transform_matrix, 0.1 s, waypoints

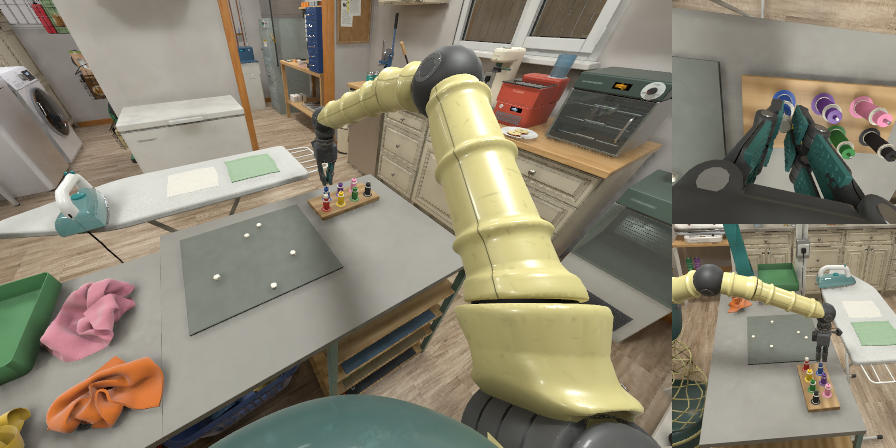R 952 -314 127, 0 0 -100, -5 -100 0, 13. Base. Camera 129 -32 626, 71 -28 -65, -37 -93 0
matrix: 0.999 -0.051 0.001 0.952 -0.051 -0.999 -0.001 -0.314 0.001 0.001 -1.000 0.127; gripper: 0.013
base: 0.000 0.000 0.000

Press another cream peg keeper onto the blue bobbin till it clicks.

matrix: 0.999 -0.047 0.006 0.952 -0.047 -0.999 -0.005 -0.314 0.006 0.005 -1.000 0.115; gripper: 0.000
